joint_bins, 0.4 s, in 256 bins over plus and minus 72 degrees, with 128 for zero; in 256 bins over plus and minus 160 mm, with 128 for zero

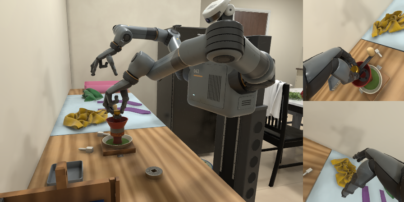R joints 50 134 -43 114 -76 61 -140, 446 -423 1089, -1 0 -100, 87 -49 -1, 96, tips 17 -13 122, 29 106 123, 6 107 125, -13 40 67. L joints 104 43 -91 118 65 -58 78, 495 -120 967, -1 0 -100, -85 53 1, 20, tips 17 -28 123, 25 -65 124, 6 -64 124, -14 -43 57. Torso joints 569. Base. Camera 805 707 1204, -48 -85 -22, -87 49 1

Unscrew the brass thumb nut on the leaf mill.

128 128 128 128 128 128 128 255 128 128 128 128 128 128 128 128 128 128 128 128 138 101 130 108 151 75 204 12 128 127 127 128 128 128 128 128 128 128 128 128 128 128 128 128
